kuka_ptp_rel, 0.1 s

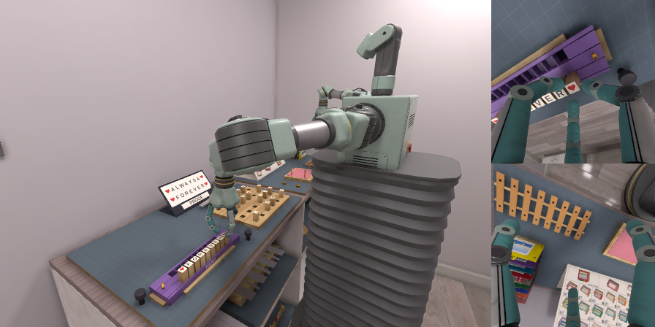R joints 112 64 -106 49 -128 123 31, 471 -642 279, 0 0 -100, 0 100 0, 142, tips 0 -82 147, 71 41 147, -71 41 147. L joints 101 82 -120 123 -129 90 -65, 337 432 85, 0 6 -100, 14 -99 -6, 29, tips 0 22 146, 20 -11 146, -20 -11 146. Torso joints 384. Base. Camera -131 872 492, 62 -73 -28, -77 -64 -2

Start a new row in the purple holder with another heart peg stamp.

R: PTP_REL {A1 -0.05, A2 -0.07, A3 0.00, A4 -0.12, A5 0.03, A6 -0.02, A7 -0.04}
L: PTP_REL {A1 -1.03, A2 -2.15, A3 1.70, A4 0.17, A5 0.66, A6 0.42, A7 9.62}
L: GRIP(36.8)
